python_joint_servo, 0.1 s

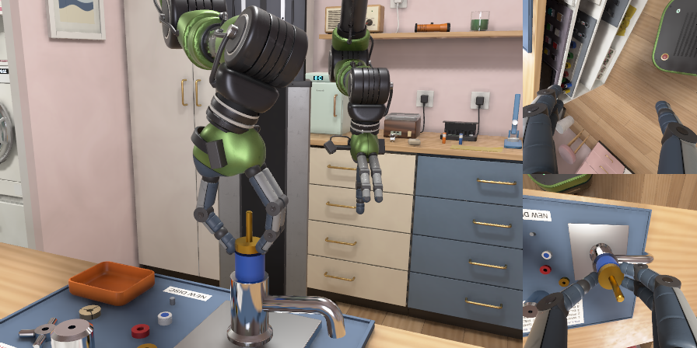R joints -23 46 42 -23 -104 -54, 663 3 150, 6 20 -98, 26 94 20, 27, tips 0 -23 145, 12 22 146, -12 22 146. L joints 0 -39 129 0 -104 0, 254 220 84, 44 0 -90, -90 0 -44, 126, tips 0 75 145, 12 -74 147, -12 -74 147. Torso joints 779. Base. Camera 1268 41 375, -97 -3 -22, -3 100 0
right.servo_j([-0.398, 0.800, 0.727, -0.398, -1.820, -0.947])
right.gripper.move(0.027)
right.move_thumb(0.000, -0.023, 0.145)
right.move_index(0.012, 0.022, 0.146)
right.move_middle(-0.012, 0.022, 0.146)
left.servo_j([-0.006, -0.676, 2.244, 0.003, -1.809, 0.006])
left.gripper.move(0.126)
left.move_thumb(0.000, 0.075, 0.145)
left.move_index(0.012, -0.074, 0.147)
left.move_middle(-0.012, -0.074, 0.147)
torso.move(0.779)
base.move(0.000, 0.000, 0.000)

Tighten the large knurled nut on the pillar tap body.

right.servo_j([-0.380, 0.860, 0.612, -0.146, -1.948, -0.310])
right.gripper.move(0.013)
right.move_thumb(0.000, -0.010, 0.141)
right.move_index(0.012, 0.011, 0.143)
right.move_middle(-0.012, 0.012, 0.143)
left.servo_j([-0.004, -0.675, 2.243, 0.003, -1.810, 0.004])
